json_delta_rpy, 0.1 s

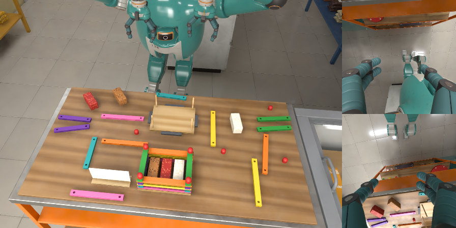R 369 -40 182, 0 0 -100, 0 100 0, 83, tips 0 -54 146, 12 46 147, -12 46 147. L 300 220 183, 0 0 -100, 0 -100 0, 84, tips 0 54 146, 12 -47 147, -12 -47 147. Base. Camera 1368 310 839, -65 -14 -74, -22 98 0

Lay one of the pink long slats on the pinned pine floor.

{"right": {"grip": 0.53, "thumb": {"thumb_x": 0.0, "thumb_y": 2.0, "thumb_z": -0.1}, "index": {"index_x": 0.0, "index_y": -4.6, "index_z": -0.1}, "middle": {"middle_x": 0.0, "middle_y": -4.6, "middle_z": -0.1}}, "left": {"grip": 0.54, "thumb": {"thumb_x": 0.0, "thumb_y": -2.7, "thumb_z": 0.0}, "index": {"index_x": 0.0, "index_y": 3.3, "index_z": 0.0}, "middle": {"middle_x": 0.0, "middle_y": 3.3, "middle_z": 0.0}}}
